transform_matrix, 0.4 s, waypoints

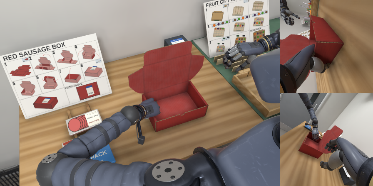R 505 -281 181, 9 49 -87, 14 85 50, 50, tips 15 14 124, 21 79 125, 4 80 125, -13 80 122, -27 82 109. L 529 102 21, 61 -3 -79, 2 100 -3, 6, tips 13 -37 123, 21 -57 124, 4 -58 125, -12 -58 122, -27 -59 109. Base. Camera -54 317 832, 65 -20 -74, -34 -94 -4
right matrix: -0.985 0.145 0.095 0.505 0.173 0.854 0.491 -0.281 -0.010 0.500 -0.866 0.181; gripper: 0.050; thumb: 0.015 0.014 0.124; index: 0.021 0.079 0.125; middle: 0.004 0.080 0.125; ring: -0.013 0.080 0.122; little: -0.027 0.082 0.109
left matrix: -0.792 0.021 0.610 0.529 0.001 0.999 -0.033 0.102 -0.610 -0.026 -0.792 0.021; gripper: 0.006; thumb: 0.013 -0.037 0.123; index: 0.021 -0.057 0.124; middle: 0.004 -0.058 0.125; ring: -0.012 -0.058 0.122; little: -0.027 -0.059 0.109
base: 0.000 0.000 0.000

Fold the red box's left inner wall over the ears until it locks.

right matrix: -0.984 0.153 0.086 0.505 0.176 0.852 0.492 -0.282 0.002 0.500 -0.866 0.180; ring: -0.013 0.079 0.122; little: -0.027 0.081 0.109
left matrix: -0.787 0.023 0.616 0.529 0.001 0.999 -0.036 0.102 -0.617 -0.028 -0.787 0.020; gripper: 0.007; thumb: 0.013 -0.036 0.123; index: 0.021 -0.059 0.124; middle: 0.004 -0.060 0.125; ring: -0.012 -0.060 0.122; little: -0.027 -0.061 0.109
